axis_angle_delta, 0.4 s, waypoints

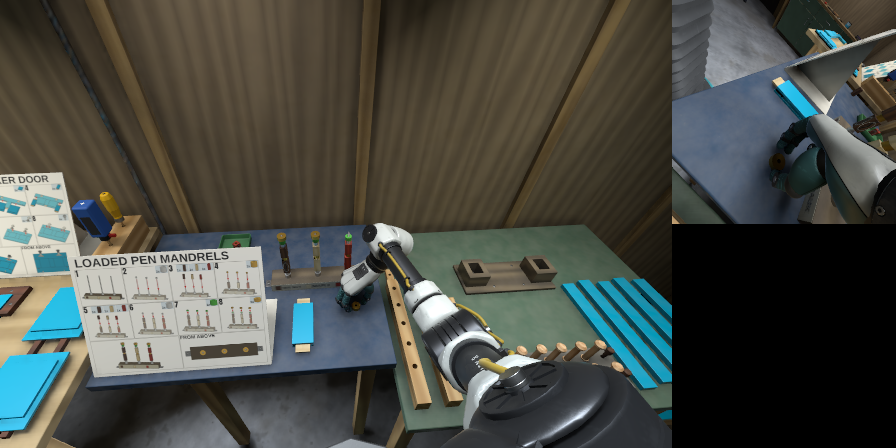R 440 -366 823, 0 0 -100, 24 97 0, 32, tips 15 24 124, 23 70 125, 6 71 126, -10 40 66, -22 39 60. Base. Head -33 41. Camera 62 -51 1557, 63 -41 -66, -55 -84 0

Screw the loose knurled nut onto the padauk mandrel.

position: 0.0 0.0 -0.7; rotation: -0.97 -0.21 0.10 0.1; thumb: 0.0 0.0 0.0; index: 0.0 0.0 0.0; middle: 0.0 -0.1 0.0; ring: 0.0 0.0 0.0; little: 0.0 0.0 -0.1
base: 0.0 0.0 0.0
